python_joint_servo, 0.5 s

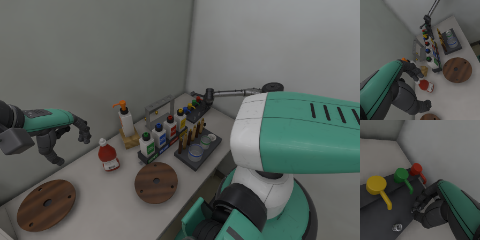R joints 111 68 -122 91 54 -68 96, 550 -490 43, 0 0 -100, 49 -87 0, 6, tips 15 34 124, 24 53 125, 6 56 125, -10 40 65, -21 39 58. L joints 146 67 -97 80 133 -102 -40, 430 328 463, 0 0 -100, -35 94 0, 53, tips 16 -13 125, 24 -81 126, 7 -81 126, -10 -40 66, -21 -39 60. Torso joints 210. Base. Camera 97 348 800, 45 -57 -69, -74 -67 7
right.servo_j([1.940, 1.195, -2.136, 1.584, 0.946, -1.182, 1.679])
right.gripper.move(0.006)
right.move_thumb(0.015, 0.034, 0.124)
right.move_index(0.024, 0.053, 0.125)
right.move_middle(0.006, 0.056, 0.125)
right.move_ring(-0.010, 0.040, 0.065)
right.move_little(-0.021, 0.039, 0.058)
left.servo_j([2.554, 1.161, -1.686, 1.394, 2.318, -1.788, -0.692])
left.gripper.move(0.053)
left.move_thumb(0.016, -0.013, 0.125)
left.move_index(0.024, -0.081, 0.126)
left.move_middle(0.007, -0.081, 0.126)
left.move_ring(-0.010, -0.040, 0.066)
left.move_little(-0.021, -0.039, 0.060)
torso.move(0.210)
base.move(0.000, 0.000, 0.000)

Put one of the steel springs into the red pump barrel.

right.servo_j([2.123, 1.245, -2.113, 1.702, 1.006, -1.323, 1.555])
right.gripper.move(0.000)
right.move_thumb(0.015, 0.037, 0.123)
right.move_index(0.024, 0.052, 0.124)
right.move_middle(0.006, 0.053, 0.125)
right.move_ring(-0.010, 0.041, 0.061)
right.move_little(-0.021, 0.041, 0.055)
left.servo_j([2.558, 1.158, -1.684, 1.387, 2.319, -1.793, -0.691])
left.gripper.move(0.054)
left.move_thumb(0.015, -0.013, 0.125)
left.move_index(0.024, -0.082, 0.126)
left.move_middle(0.007, -0.081, 0.125)
left.move_ring(-0.010, -0.040, 0.065)
left.move_little(-0.021, -0.039, 0.059)
torso.move(0.208)
